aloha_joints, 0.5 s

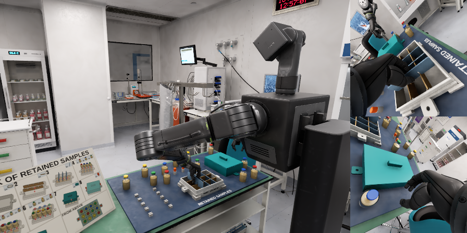R joints 80 71 -110 94 110 -28 -39, 495 -333 1013, 0 1 -100, 71 70 1, 29, tips 13 18 104, 20 60 106, 5 60 105, -8 34 56, -18 33 50. L joints 64 48 -100 103 94 -34 -45, 412 96 962, 0 -4 -100, -4 100 -4, 0, tips 13 -34 104, 20 -45 105, 6 -46 105, -8 -35 51, -18 -34 46. Torso joints 906. Base. Camera -328 695 1515, 82 -53 -22, -54 -84 1
[1.120, 0.840, -1.745, 1.799, 1.643, -0.591, -0.792, 0.00, 0.013, -0.034, 0.104, 0.020, -0.045, 0.105, 0.006, -0.046, 0.105, -0.008, -0.035, 0.051, -0.018, -0.034, 0.046, 1.397, 1.242, -1.922, 1.645, 1.920, -0.480, -0.685, 0.36, 0.013, 0.018, 0.104, 0.020, 0.060, 0.106, 0.005, 0.060, 0.105, -0.008, 0.034, 0.056, -0.018, 0.033, 0.050, 0.906, 0.000, 0.000, 0.000]

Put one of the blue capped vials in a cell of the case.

[1.111, 0.830, -1.754, 1.787, 1.625, -0.586, -0.785, 0.00, 0.014, -0.039, 0.103, 0.019, -0.042, 0.104, 0.005, -0.045, 0.105, -0.008, -0.035, 0.050, -0.018, -0.034, 0.046, 1.422, 1.331, -1.969, 1.801, 1.764, -0.443, -0.543, 0.37, 0.013, 0.018, 0.105, 0.020, 0.060, 0.106, 0.005, 0.060, 0.105, -0.009, 0.034, 0.056, -0.018, 0.033, 0.050, 0.906, 0.000, 0.000, 0.000]
